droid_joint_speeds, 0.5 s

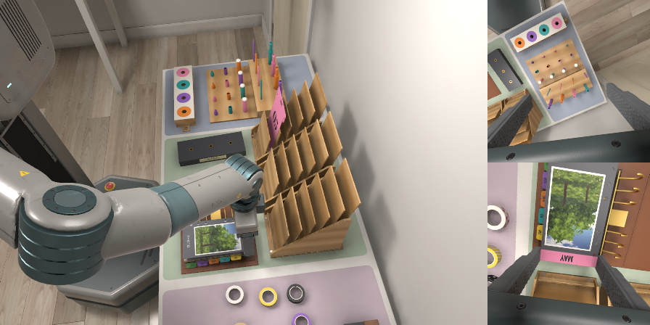R joints 90 25 -124 86 93 -56 44, 642 -162 49, 0 1 -100, -29 96 1, 94. L joints 115 68 -95 111 -74 104 -135, 503 420 420, 0 0 -100, 0 100 0, 128. Torso joints 777. Camera 745 -536 909, -14 55 -82, 98 18 -5

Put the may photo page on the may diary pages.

[-0.02, -0.02, -0.02, -0.03, 0.00, 0.03, -0.01, 0.29, 0.00, 0.00, 0.00, 0.00, 0.00, 0.00, 0.00, 0.00, 0.001]
